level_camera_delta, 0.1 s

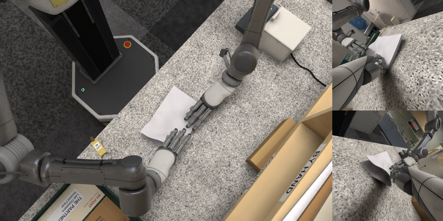R 0 907 36, 25 97 -7, 41 -4 91, 40, tips 30 105 101, 29 155 104, 5 166 110, -19 156 105. L 160 961 236, 13 96 -23, 81 3 59, 40, tips 30 -104 101, 29 -155 104, 5 -166 110, -19 -156 105. Camera 953, -1 97 23, 100 1 0

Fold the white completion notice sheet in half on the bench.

R502519498499500500501t500500500 L500500500500500500499t500500500i500499500m500501500r500500500
